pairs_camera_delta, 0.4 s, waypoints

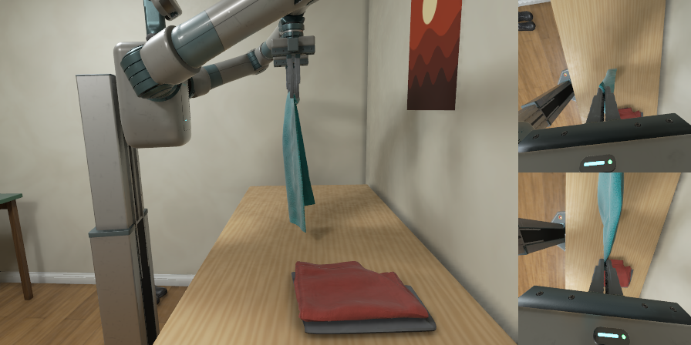R 111 -245 1033, 5 98 18, 99 -3 -12, 5. L 125 -289 1270, 4 98 18, 100 -2 -10, 5. Base. Camera 1276, -4 -98 -18

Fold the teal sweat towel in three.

R: position x=-8 y=-26 z=-3 rotation rx=+0.1 ry=+1.2 rz=+0.3 grip=-1 | L: position x=-2 y=-27 z=-3 rotation rx=+0.3 ry=+2.1 rz=+0.0 grip=-4 | base forward=+0 left=+0 turn_left=+0.0
